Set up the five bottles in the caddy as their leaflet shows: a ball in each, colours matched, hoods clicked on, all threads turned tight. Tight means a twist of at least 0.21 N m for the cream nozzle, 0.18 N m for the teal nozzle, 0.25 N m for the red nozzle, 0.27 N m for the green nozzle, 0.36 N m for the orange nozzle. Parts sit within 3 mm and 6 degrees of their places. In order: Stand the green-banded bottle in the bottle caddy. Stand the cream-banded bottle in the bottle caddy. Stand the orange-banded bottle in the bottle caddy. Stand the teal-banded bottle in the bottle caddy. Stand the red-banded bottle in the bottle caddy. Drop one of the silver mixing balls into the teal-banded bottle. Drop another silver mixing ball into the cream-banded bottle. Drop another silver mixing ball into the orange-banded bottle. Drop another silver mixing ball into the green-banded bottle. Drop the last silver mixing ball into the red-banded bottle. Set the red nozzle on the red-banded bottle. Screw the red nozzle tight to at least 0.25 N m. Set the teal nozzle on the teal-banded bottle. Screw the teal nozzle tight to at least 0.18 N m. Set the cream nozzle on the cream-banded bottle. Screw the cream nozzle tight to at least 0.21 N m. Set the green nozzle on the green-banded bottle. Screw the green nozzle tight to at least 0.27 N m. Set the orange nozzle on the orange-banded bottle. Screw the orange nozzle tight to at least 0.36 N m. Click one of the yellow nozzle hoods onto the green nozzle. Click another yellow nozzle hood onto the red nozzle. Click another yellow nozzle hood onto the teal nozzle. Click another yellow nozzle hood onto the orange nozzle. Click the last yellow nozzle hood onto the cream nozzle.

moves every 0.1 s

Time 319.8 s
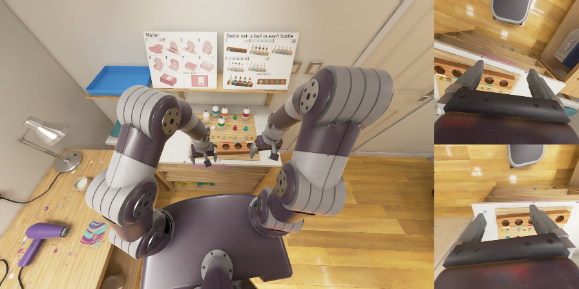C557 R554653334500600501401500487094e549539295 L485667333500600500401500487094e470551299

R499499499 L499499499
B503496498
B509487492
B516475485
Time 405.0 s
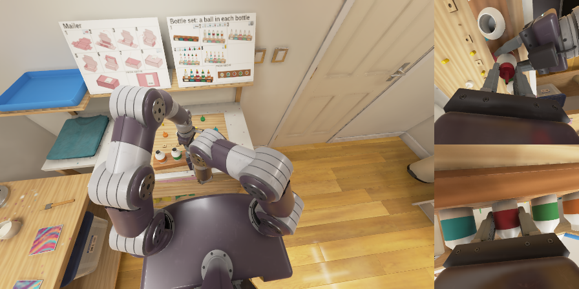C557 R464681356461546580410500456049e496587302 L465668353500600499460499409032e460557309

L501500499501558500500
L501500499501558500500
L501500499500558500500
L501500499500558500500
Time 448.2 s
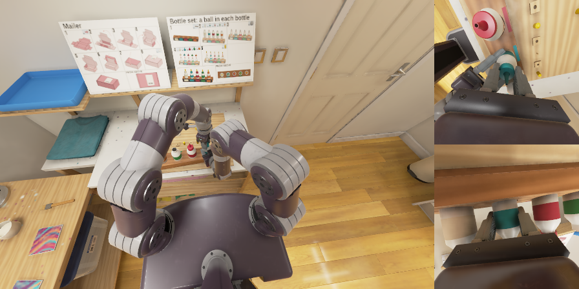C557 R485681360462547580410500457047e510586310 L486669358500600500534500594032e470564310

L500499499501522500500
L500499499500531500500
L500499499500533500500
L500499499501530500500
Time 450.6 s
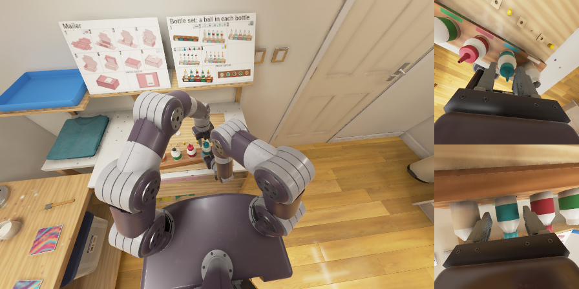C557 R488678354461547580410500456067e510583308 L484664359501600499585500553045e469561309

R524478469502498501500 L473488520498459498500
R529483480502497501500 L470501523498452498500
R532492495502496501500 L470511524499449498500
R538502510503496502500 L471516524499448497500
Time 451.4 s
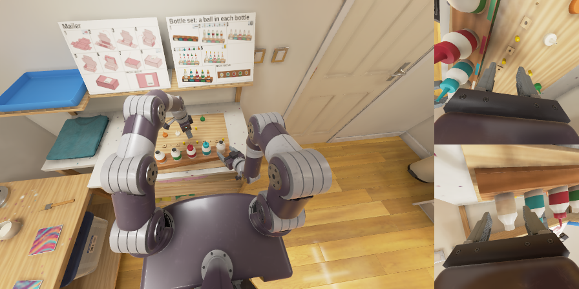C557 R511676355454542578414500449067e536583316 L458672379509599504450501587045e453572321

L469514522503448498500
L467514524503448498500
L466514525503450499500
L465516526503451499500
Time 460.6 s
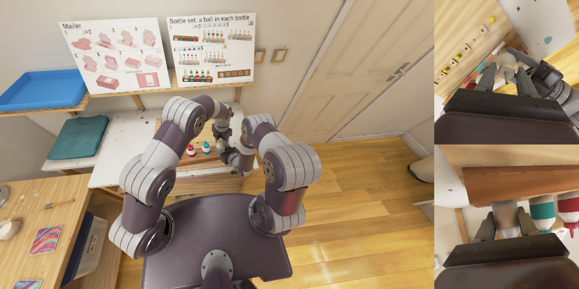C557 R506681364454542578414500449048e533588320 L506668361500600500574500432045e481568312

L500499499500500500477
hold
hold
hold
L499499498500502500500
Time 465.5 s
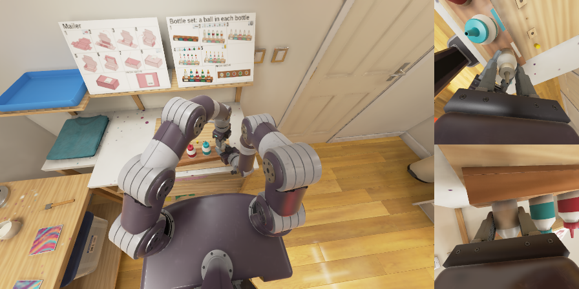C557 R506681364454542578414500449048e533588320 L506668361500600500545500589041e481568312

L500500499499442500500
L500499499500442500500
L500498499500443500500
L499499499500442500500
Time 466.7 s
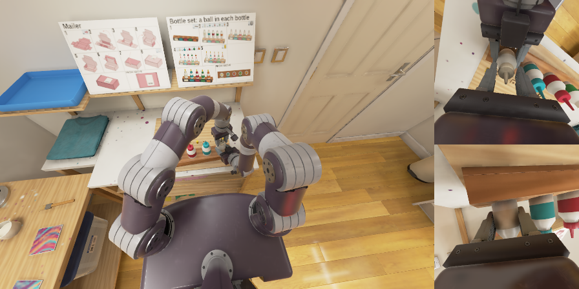C557 R506681364454542578414500449048e533589320 L506668361500600500418500442041e481568312

L500500499500443499500
L500499499500442499500
L499499499500442500500
L499499499500443500500
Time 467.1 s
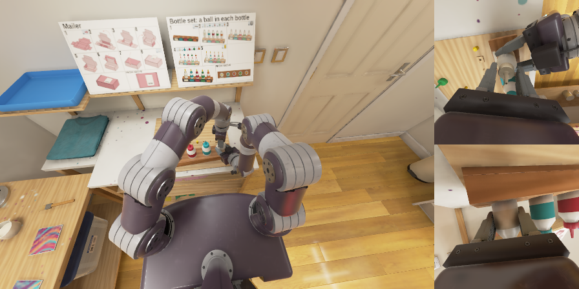C557 R506681364454542578414500449048e533588320 L506668361500600500493500400041e481569312

L500499499500442499500
L500499499500442499500
L499499498500451500500
L499499498500474500500
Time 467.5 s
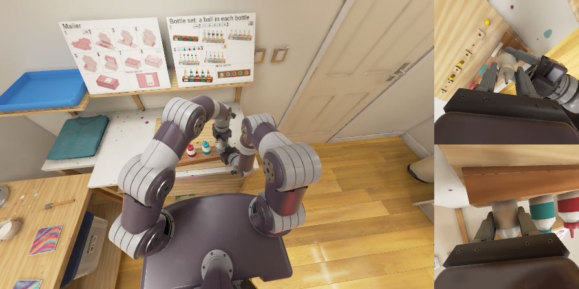C557 R506681364454542578414500449048e533588320 L506668361500600500569500428041e481569312

L500499499500493500500
hold
hold
L499499499500500500481
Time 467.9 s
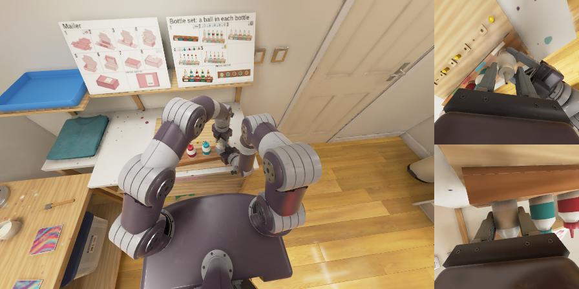C557 R506681364454542578414500449048e533588320 L507668361500600500573500432041e481569312

hold
hold
hold
L499499499501510500500
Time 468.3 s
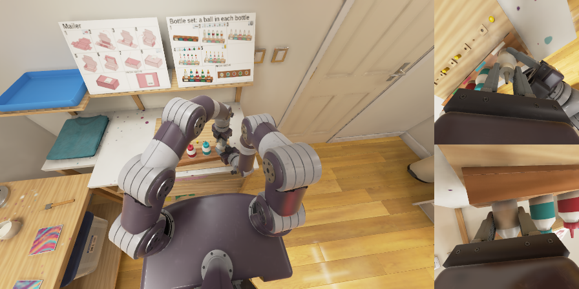C557 R506681364454542578414500449048e533589320 L507668361500600500574500432031e481569312

L499499499501532500500
L499500498500550500500
L500500499500557500500
L500500499501558500500
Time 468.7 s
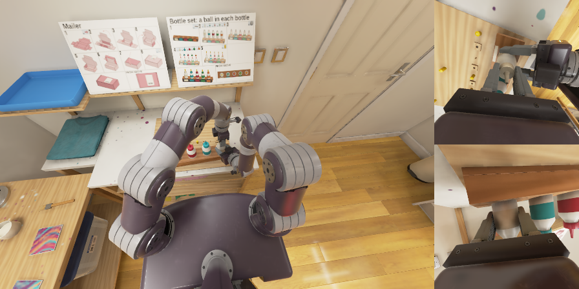C557 R506681364454542578414500449048e533589320 L507668361500600499517499401031e481569312

L500500499501558500500
L499500499501558500500
L499500499501558500500
L499500499501558500500
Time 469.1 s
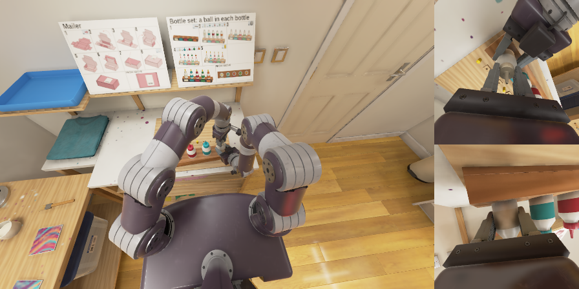C557 R506681364454542578414501449048e532589320 L506668361500600500434500425031e481569312

L500500499500557500500
L500500499500558500500
L500499499501558500500
L499499499501558499500
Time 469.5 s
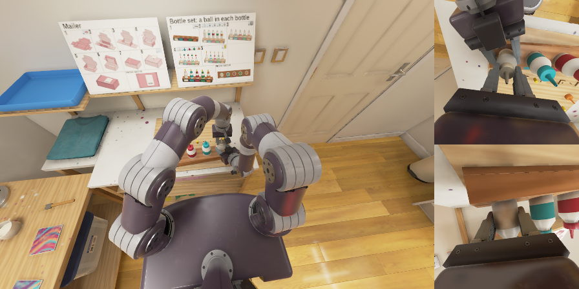C557 R506681364454542578414501449048e532589320 L507668361499600500400499503031e481569312

L499500499500558499500
L500500499500558500500
L500499498501558500500
L500499498500557499500
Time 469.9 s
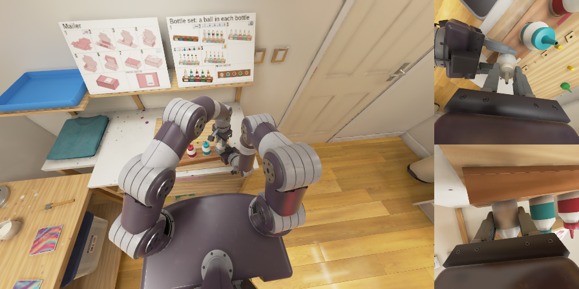C557 R506681364454542578414501449048e532588320 L507669361499600500439499579031e481569312

L499499499500558499500
L499499499500558500500
L499499498500558500500
L500499498500558500500
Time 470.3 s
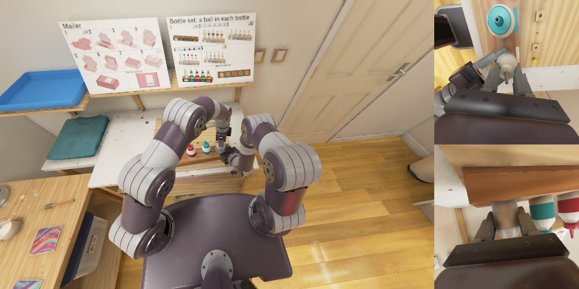C557 R506681364454543578414500449048e532588320 L507669361500600500523500597031e481569312

L500499499500558500500
L499499499500558500500
L499499499500557500500
L499499498500558500500
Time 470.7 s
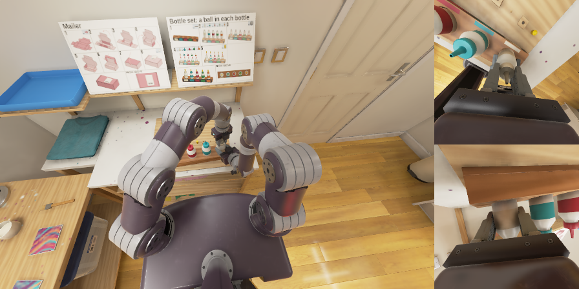C557 R506681364454542578414500449048e532588320 L507669361500600500590500544031e481569312

L499499498500558500500
L499500499500549500500
L499499499500526500500
L499499499500508500500
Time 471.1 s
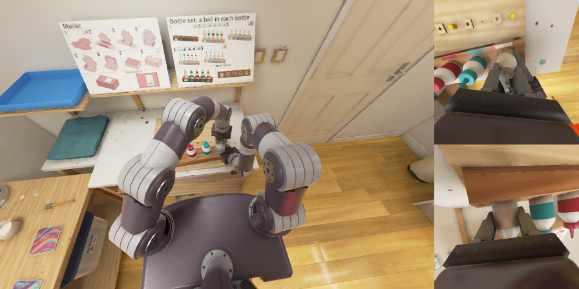C557 R506681364454542578414500449048e532588320 L506669361500600500598500479031e481569312

hold
hold
L500499499500500500510
hold
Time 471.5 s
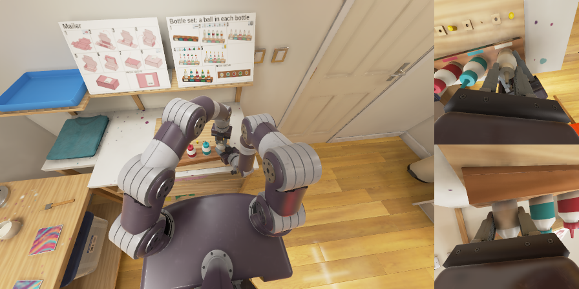C557 R506681364454542578414500449048e533588320 L507669361500600500597500477041e481569312

hold
hold
L499499499500491500500
L499499499500468500500
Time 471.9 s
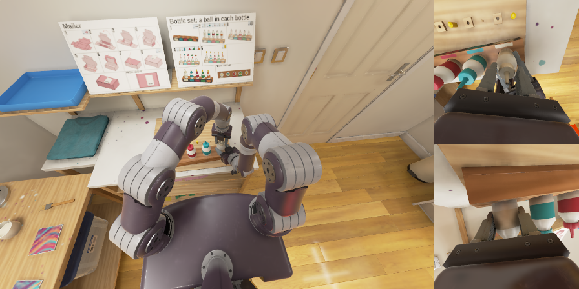C557 R506681364454542578414500449048e533588320 L507669361500600500599500490041e481569312

L499499499500450500500
L499499498500444500500
L500499498500444500500
L500499499500443500500
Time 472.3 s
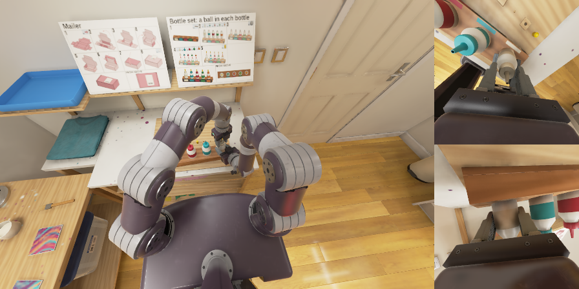C557 R506681364454542578414500449048e533588320 L507669361500600500574500567041e481569312

L499499499500452500500
L499499499500474500500
hold
hold
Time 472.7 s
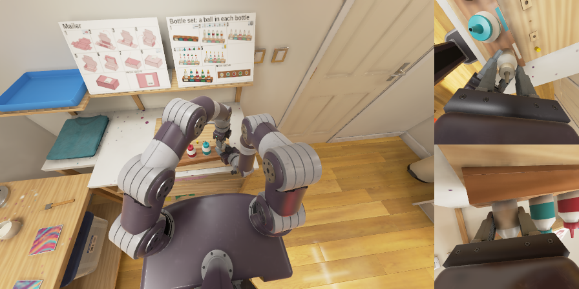C557 R506681364454542578414500449048e533588320 L506669361500600500547500588041e481569312

L500499499500500500481
hold
hold
hold
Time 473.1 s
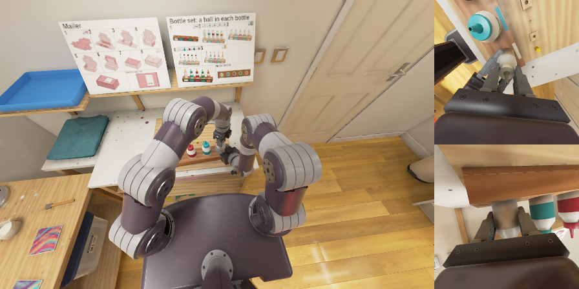C557 R506681364454542578414500449048e533589320 L507669361500600500547500588032e481569312

L499500499500502500500
L499500499500512500500
L499500499500525500500
L499500499501532500500
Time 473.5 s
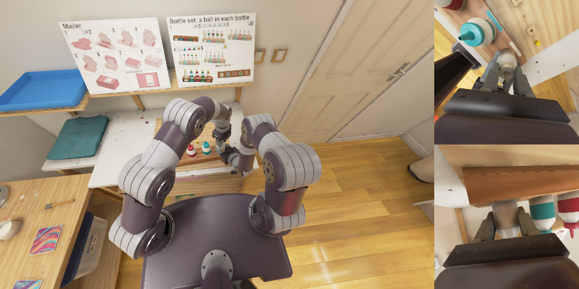C557 R506681364454542578414500449048e532588320 L507669361500600500568500574032e481569312

L499500499501534500500
L499500499500528500500
L499500499500521500500
L499500499501518500500
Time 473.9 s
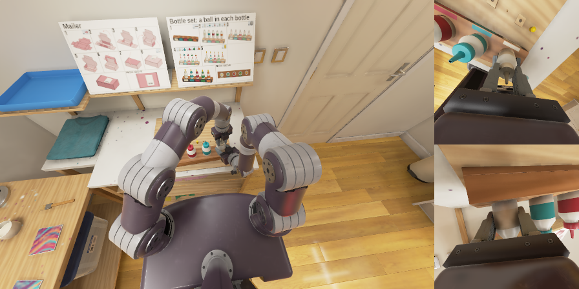C557 R506681364454542578414500449048e532588320 L507669361500600500591500542032e481569312

L500500498501517500500
L500500499500517500500
L499500499500517500500
L499500499500514499500
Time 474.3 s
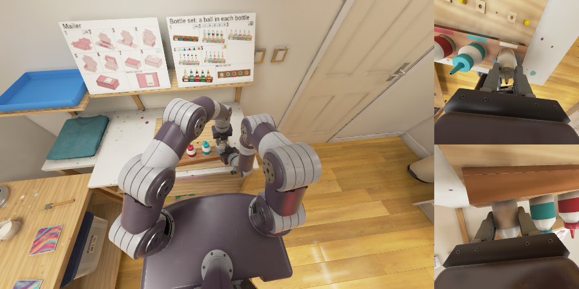C557 R506681364454542578414500450048e532589320 L507669361500600499598500519032e481569312

R499499499500500500500 L499499499500499500500
hold
hold
hold
R500499499 L500499499
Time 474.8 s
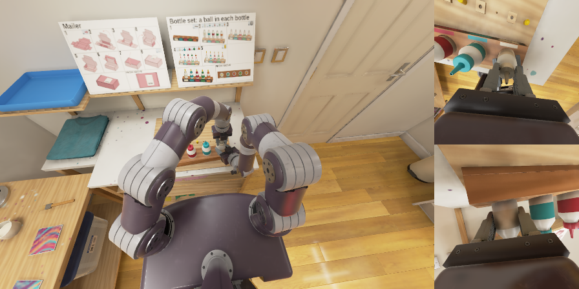C557 R506681364454542578414500449048e532588320 L506669361500600499598501521032e481569312

R500499499500501500520 L500499499500499500513
hold
hold
hold
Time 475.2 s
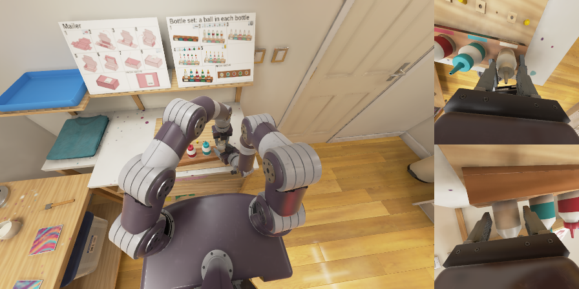C557 R506681364454542578414500449068e532588320 L507669361500600499598501521045e481569312

hold
R504496493500503500500 L498491500501494499500
R509490484500506500500 L497481501501486499500
R508484472500508499500 L490479508500472500500
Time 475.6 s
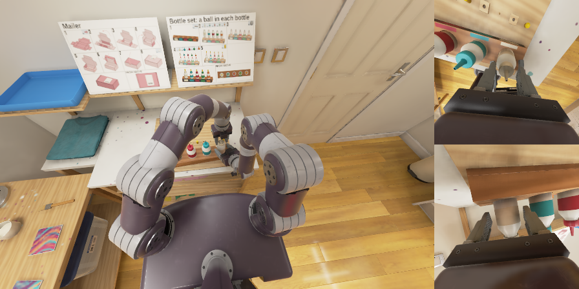C557 R508679361457543580412500453068e532587318 L506665361500600500595500531045e480567311

R503480463500508499500 L479484517499458500500
R483482465500501499500 L473495523500449499500
R458489473499490499500 L473506525500445500500
R442494479499483499500 L476513527500444500500
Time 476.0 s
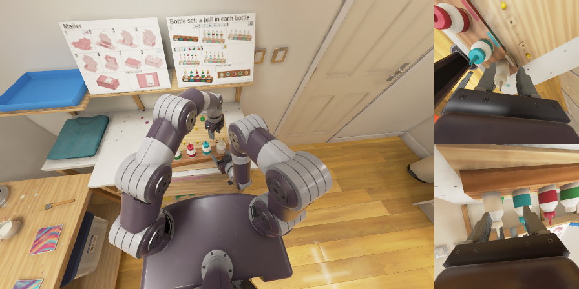C557 R501673347458544579412500453068e521580309 L496663371501600500550500587045e475569317

R437497480498481499500 L479515527500444500500
R439500488499491499500 L482514526501445496500
R446505500500507499500 L485512526502448491500
R460507507499514499500 L487511528505450487500
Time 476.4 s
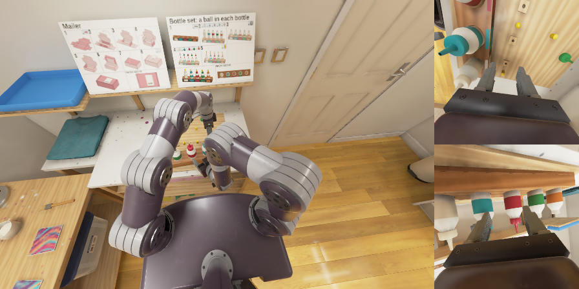C557 R475673343451546574416501445068e504579298 L488669383506600502469500595045e469578323

R477508511499514500500 L488511530509452486500
R491506509500509500500 L489510533513455486500
L489510534517457486500
L488508534519462488500
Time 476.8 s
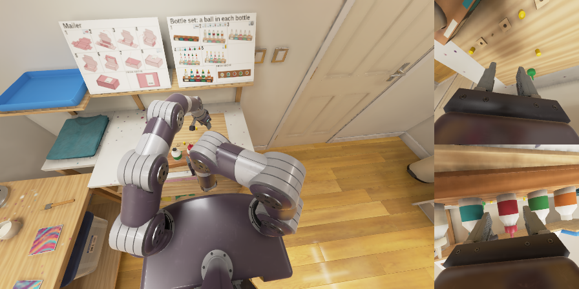C557 R469676346462547580410501457068e498581295 L483674397518594528415500553045e464580325

L486507533521467492500
L485509535523474494500
L486512542526485494500
L487513542525492495500
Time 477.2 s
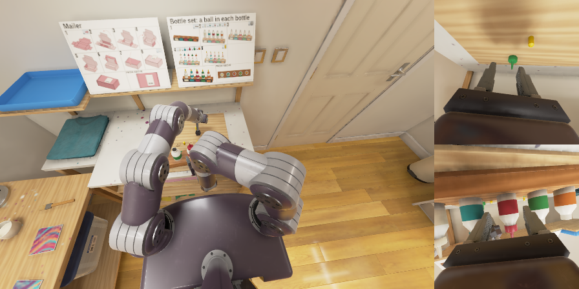C557 R469676347462547580410501457068e498581296 L477679415510577562401500516045e463588328

L489512531518496497500
L494508517511499499500
L499503506
hold
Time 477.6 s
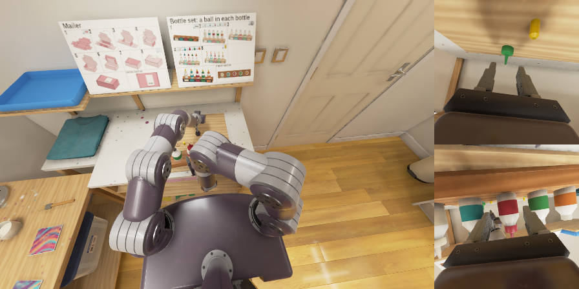C557 R469676346462547580410501457068e498581295 L473683424510565575401501512045e462598330

L501498499
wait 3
R500499499
hold
hold
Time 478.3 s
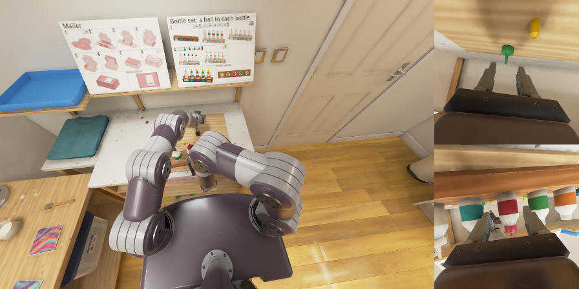C557 R469676346462547580410501457068e498581295 L473683424510565576401500512045e461598330

L502508505
L503517511
L503525516
L504528518
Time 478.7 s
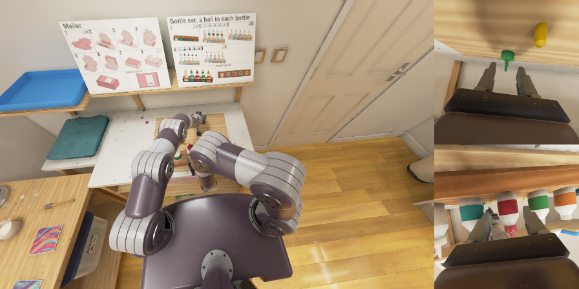C557 R469676346462547580410501457068e498581295 L474690429510565575401500512045e462609332

L503522514501500500500
L502511507
L501503502
hold
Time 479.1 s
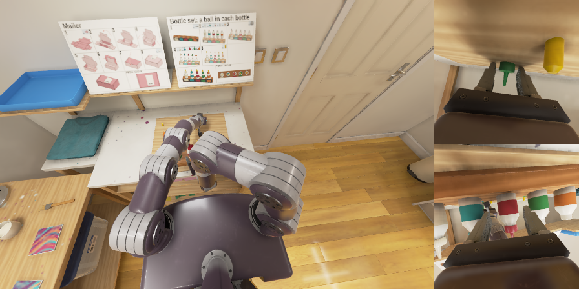C557 R469676346462547580410501457068e498581295 L475697433510565576401500513045e462620332

hold
hold
L500499499500500500477
L500499499
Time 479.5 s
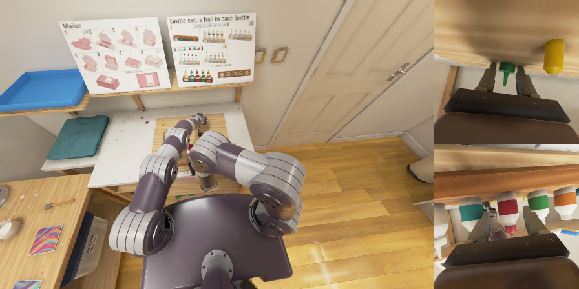C557 R469676346462547580410501457068e498581295 L475697433510565576401500513032e462620332

hold
hold
R500497499 L500497498
R500487499 L497490495
R500476498 L492481489499499501500
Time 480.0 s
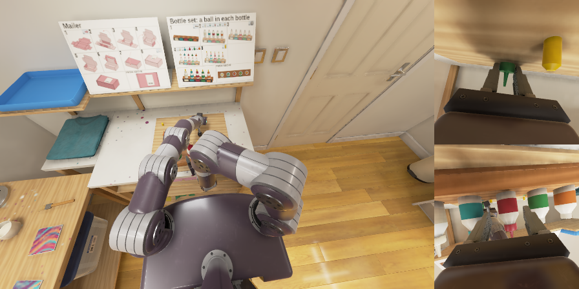C557 R469674346462547580410501457068e499579294 L474696432510564576401500512031e462618332

R498468495500499500500 L483472478498498501500
R494467492500498500500 L474467466496496500500
R485485485500495500500 L468467459495495500500
R474508481500492500500 L465470456494495501500
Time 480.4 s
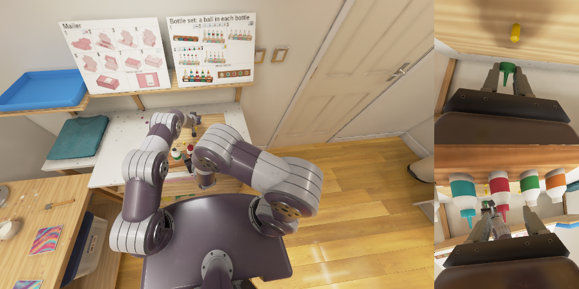C557 R466663343459547578412500453068e502569290 L464682419506567574400500508031e457593329

R464524487500493500500 L466473455494494501500
R460530495 L467474453494494500500
R470525504 L471475451494495500500
R484516509500501500500 L476475448495495500500
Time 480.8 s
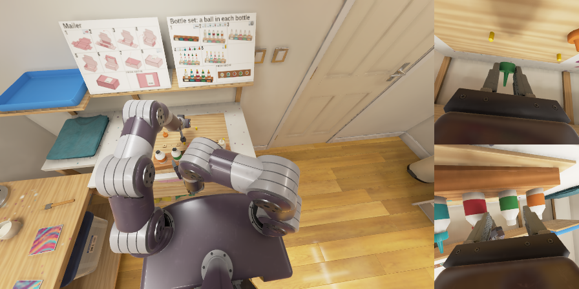C557 R451674341455547576415501448068e493581290 L451671399500573569400501500031e452572318

R495506507 L483476446497495501500
R500501502 L488478443498496501500
L493480441
L497483441499498500500
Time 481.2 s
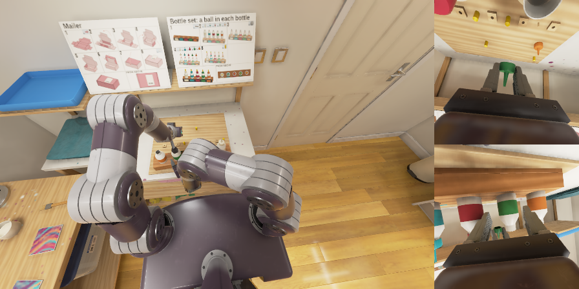C557 R449676343455547576414501449068e491583291 L445661374496574567400500495031e449557303

Re501500501 L498489442e500477470
L499495446499499500500
L500503462
L501510479
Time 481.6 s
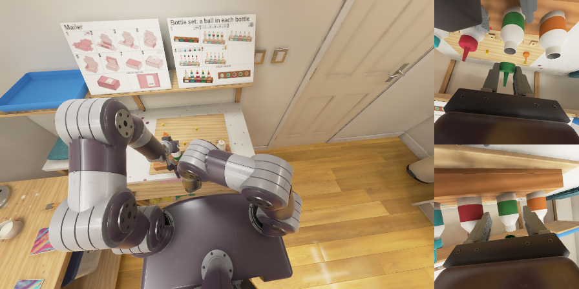C557 R449677343455547576414501449068e491584292 L444660353496574567400500493031e449551293

L501508491
hold
hold
hold
